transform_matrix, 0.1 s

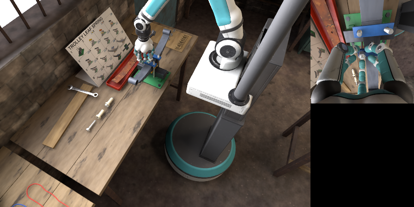R 484 36 1018, 0 0 -100, -50 87 0, 33, tips 0 -24 147, 23 -8 147, 15 20 146, -15 20 147, -24 -8 147. Base. Camera 34 795 1923, 24 -47 -85, -89 -45 0
matrix: -0.869 -0.496 -0.002 0.484 -0.496 0.869 -0.002 0.036 0.002 -0.001 -1.000 1.018; gripper: 0.033; thumb: 0.000 -0.024 0.147; index: 0.023 -0.008 0.147; middle: 0.015 0.020 0.146; ring: -0.015 0.020 0.147; little: -0.024 -0.008 0.147
base: 0.000 0.000 0.000

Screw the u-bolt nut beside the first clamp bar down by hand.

matrix: -0.564 -0.826 -0.002 0.484 -0.826 0.564 -0.003 0.036 0.004 0.000 -1.000 1.018; index: 0.024 -0.008 0.147; middle: 0.015 0.019 0.146
